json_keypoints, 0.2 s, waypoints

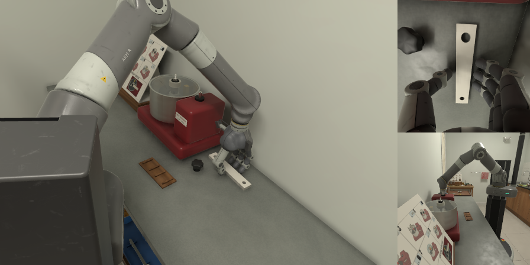R 373 -477 24, 0 -1 -100, 42 -91 1, 48, tips 0 -38 176, 30 34 178, 0 33 178, -30 33 178. Base. Camera -336 -137 691, 79 -23 -57, -20 -97 12
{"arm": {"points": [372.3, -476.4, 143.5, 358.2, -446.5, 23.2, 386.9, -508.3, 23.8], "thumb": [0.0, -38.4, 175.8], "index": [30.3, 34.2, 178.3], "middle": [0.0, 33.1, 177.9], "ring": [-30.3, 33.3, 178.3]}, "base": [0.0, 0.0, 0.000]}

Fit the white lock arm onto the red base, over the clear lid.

{"arm": {"points": [372.5, -476.4, 141.4, 362.5, -456.0, 21.0, 383.1, -500.4, 21.7], "thumb": [0.0, -34.3, 175.7], "index": [30.3, 30.1, 178.3], "middle": [0.0, 29.0, 177.9], "ring": [-30.3, 28.3, 178.2]}}
